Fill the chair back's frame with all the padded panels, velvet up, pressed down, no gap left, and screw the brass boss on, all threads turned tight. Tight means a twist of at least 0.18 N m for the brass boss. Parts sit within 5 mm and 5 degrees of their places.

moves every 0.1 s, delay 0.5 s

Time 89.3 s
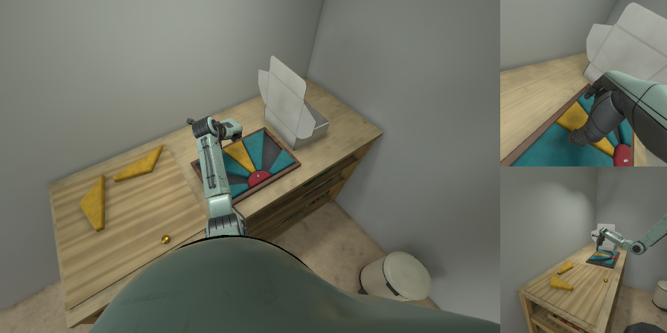C554 R465678416496599512555492583059t519503649i519609650m508552589r487548579e479647302

R441480489496480490500
R441480489497480490500
R441481489498481490500
R441481488499481491500
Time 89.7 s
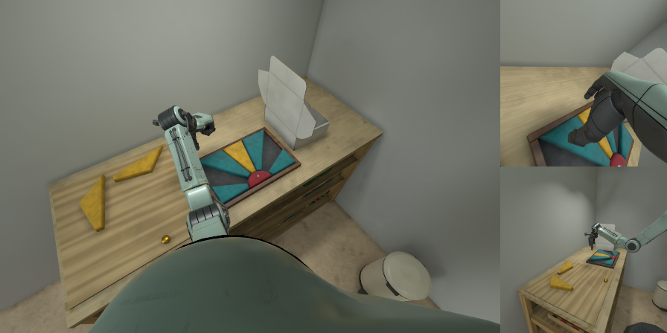C554 R439670411510599502527495596059t519503649i519609650m508552589r487548579e466640306

R441481488501480491500
R442481488502480491500
R443481487502480491500
R446482488502481492500
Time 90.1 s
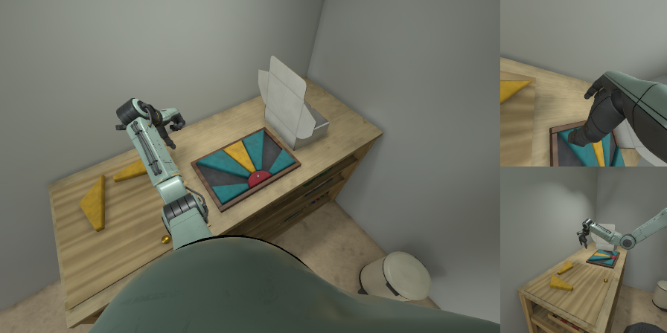C554 R417662407524597502499498600059t519503649i519609650m508552589r487548579e452631308

R454485490503484494500
R464488492503487495500
R477493495502492497500
R487496497501495499500
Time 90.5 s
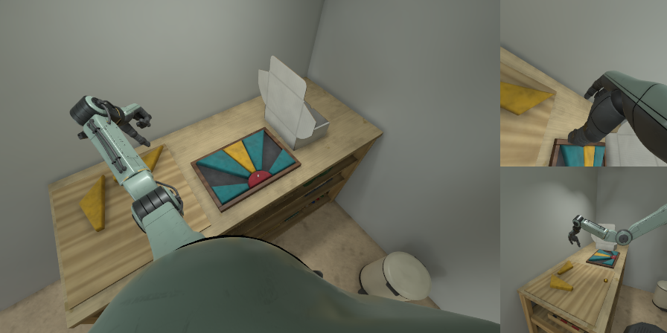C554 R388652401538591514466500594059t519503649i519609650m508552589r487548579e438621306

R495498499
R498498500
R499499500
hold
